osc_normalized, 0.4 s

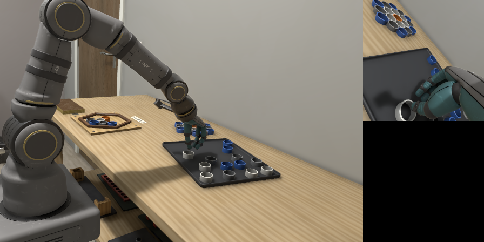R 507 -11 41, 0 0 -100, 100 4 0, 11, tips 13 28 105, 18 51 105, 4 51 105. Base. Camera -71 -665 374, 60 75 -28, 79 -60 10

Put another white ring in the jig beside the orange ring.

[-0.002, 0.002, -0.043, 0.000, 0.000, 0.000, 0.74, 0.000, 0.000, 0.000, 0.000, 0.000, 0.000, 0.000, 0.000, 0.000, 0.000, 0.000, 0.000]
